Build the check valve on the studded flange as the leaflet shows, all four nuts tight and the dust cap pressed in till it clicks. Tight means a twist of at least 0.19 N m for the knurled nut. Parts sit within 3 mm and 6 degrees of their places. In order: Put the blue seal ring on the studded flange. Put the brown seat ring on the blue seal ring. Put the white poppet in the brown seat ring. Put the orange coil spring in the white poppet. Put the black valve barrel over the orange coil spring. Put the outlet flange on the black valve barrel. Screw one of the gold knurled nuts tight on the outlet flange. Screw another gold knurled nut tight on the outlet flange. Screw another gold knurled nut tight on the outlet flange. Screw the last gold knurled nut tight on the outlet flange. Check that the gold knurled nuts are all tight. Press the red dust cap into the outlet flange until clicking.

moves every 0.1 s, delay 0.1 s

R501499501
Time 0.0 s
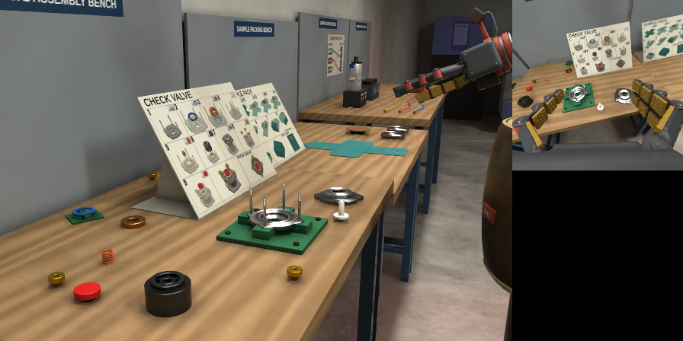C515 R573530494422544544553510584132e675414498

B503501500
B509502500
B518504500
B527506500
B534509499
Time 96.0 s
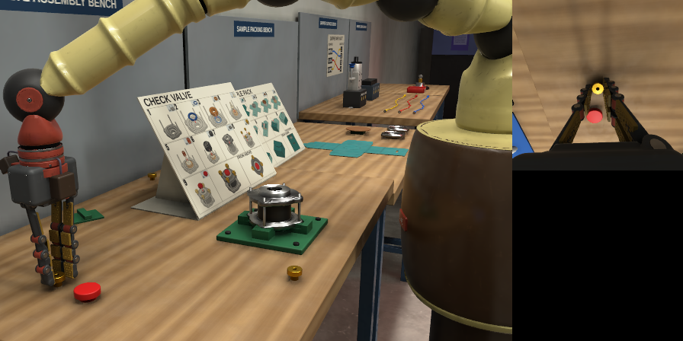C515 R419592432501600501543499590023e510474455

R519465515500499501500
R530465524
R538466531500499500500
R543469534500499499500
R546473536
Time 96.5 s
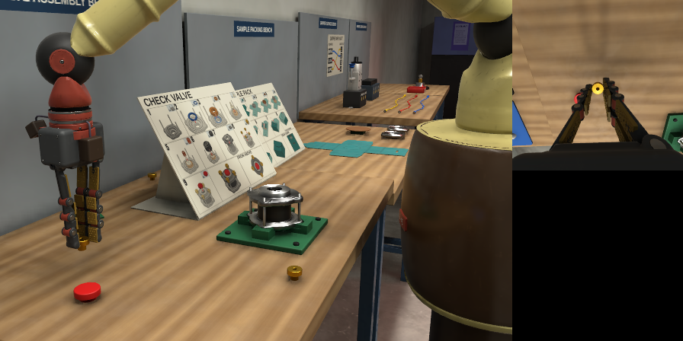C515 R434576444498600500542501591023e521445462

R547476538501499498500
R548480538
R549482539500499498500
R550484539500498499500
R550486540
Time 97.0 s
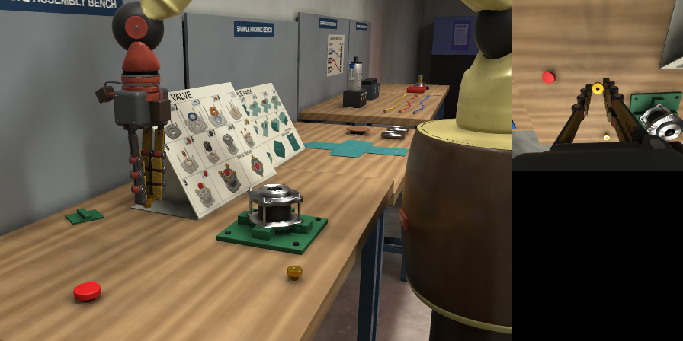C515 R459566464499600500540500592023e536423473

R550489540501499499500
R550491540
R550493540501499498500
R549496540
R545501537501499499500
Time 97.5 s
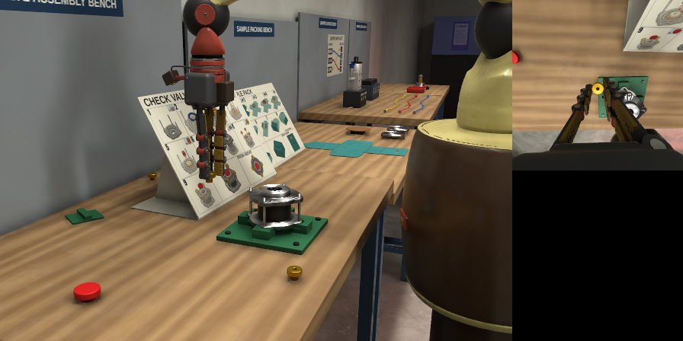C515 R485562484500600500538500592023e551411483

R539505532
R527510522500499499500
R516512513500499499500
R507509506
hold
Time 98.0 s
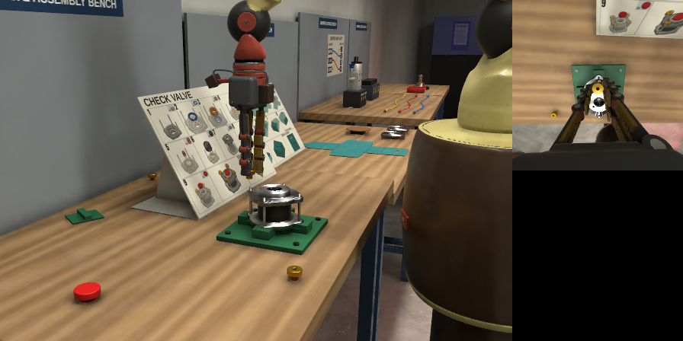C515 R497566494500600500537500593023e554410488

hold
hold
hold
hold
hold
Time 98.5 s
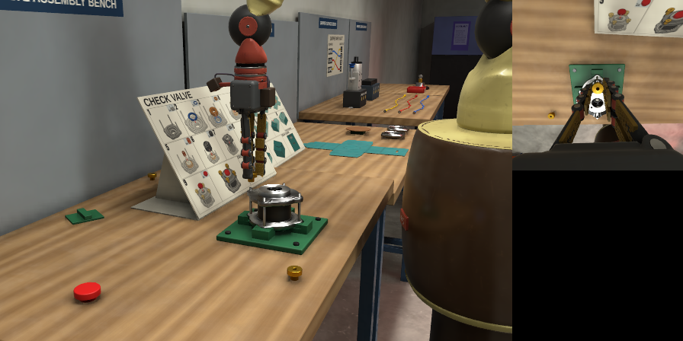C515 R497567494500600501537499593023e554410488

hold
hold
R500499500
hold
hold
hold
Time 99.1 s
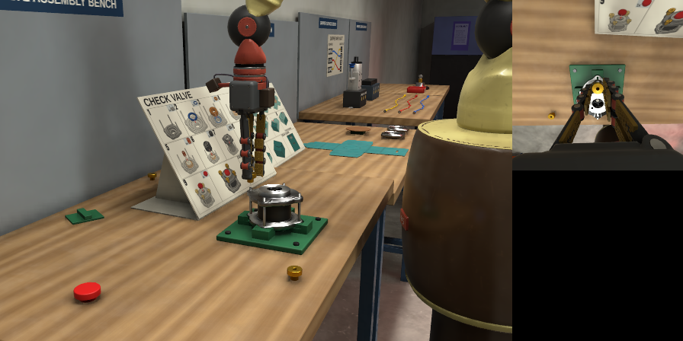C515 R496567494500600501537499593023e554410488

R501503501
R501507500
R501508500
R501504500
R501503501
R501504501
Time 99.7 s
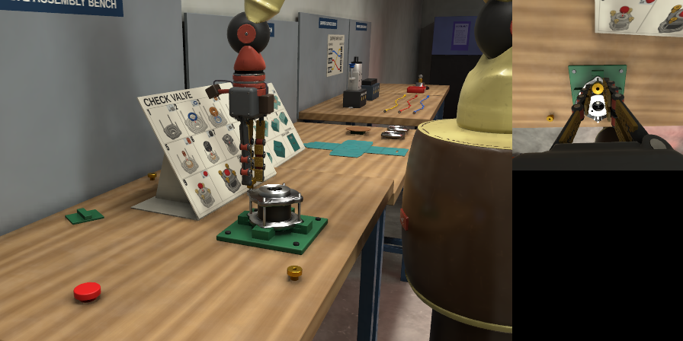C515 R496570494501600501537499593023e552412488

hold
hold
R501500501500523501500
R501499501500546501500
R501499501500556501500
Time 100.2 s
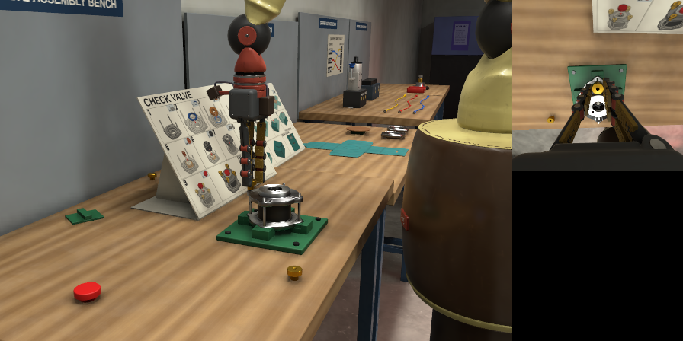C515 R497571494500600501556499583023e551412488

R501499501500557500500
R501499501500557501500
R501499501500557501500e494501500
R501499501500557501500
R501499501500557501500
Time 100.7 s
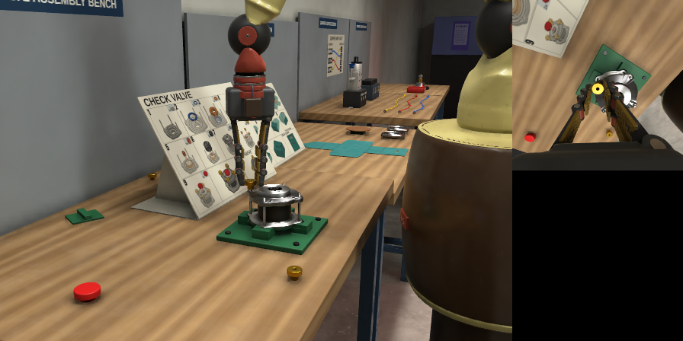C515 R496571494500600501599500485023e551412488

R501499501500557501500
R501499501500557501500
R501499501500557501500
R501499501500557501500
R501499501500557501500
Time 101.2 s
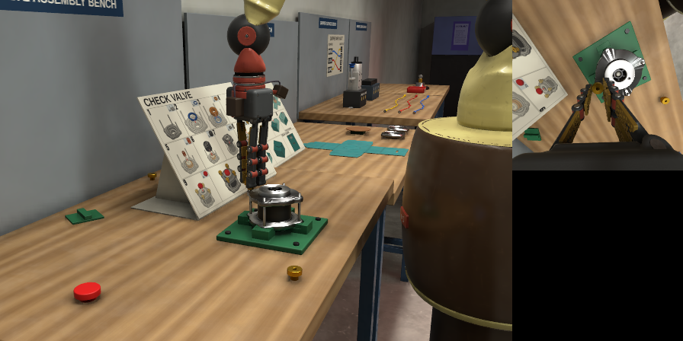C515 R496571494501600501547501412023e551412488

R501499501500557501500
R501499501500557501500
R501498501500556501500
R501498500500556501500
R501498500500557501500
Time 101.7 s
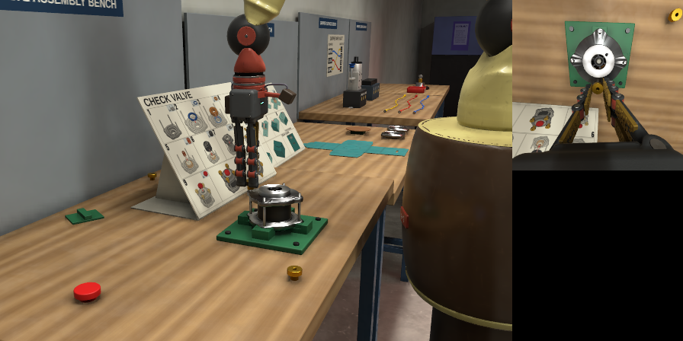C515 R497571494501600501440501420023e551412489

R501498500500557501500
R501498500500557501500
R501498500500557501500
R501498500500557501500
R501498500500557501500
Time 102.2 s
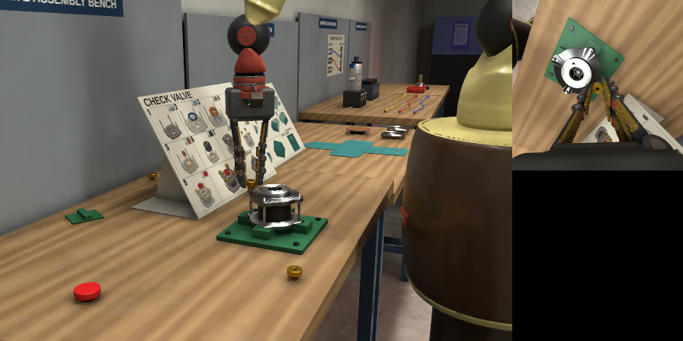C515 R497571494501600501400501500023e551413488

R501498500500557501500
R501498500501556501500
R501498500501556501500
R501498500500557502500
R501498501500554502500
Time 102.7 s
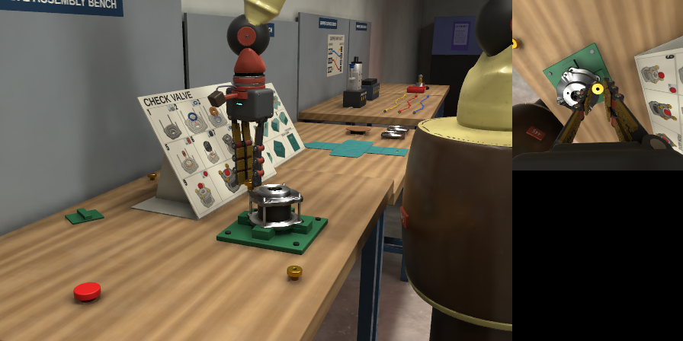C515 R497571494501600501448500586023e552413488

R501498501500534501500
R501498501500513500500
hold
hold
R501498501500500500511
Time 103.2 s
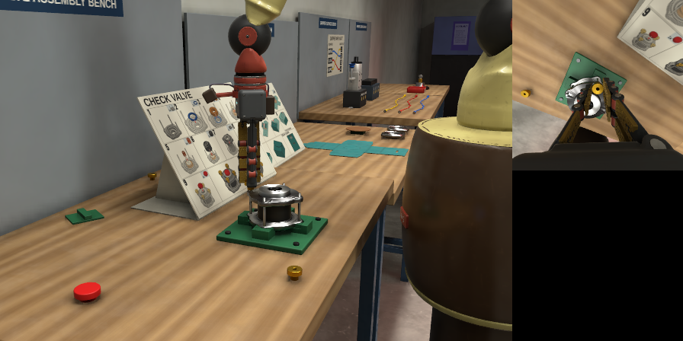C515 R497571494500600501487499599023e552413488

hold
hold
hold
hold
hold
R501499500500496500500
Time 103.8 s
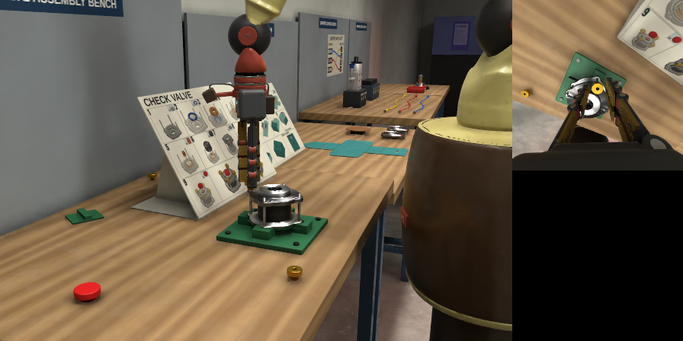C515 R497571494500600501487499599034e552413488

R501499500500477500500
R501498500500456500500
R501498501500445500500
R501498501500443500500
R501499501500442500500
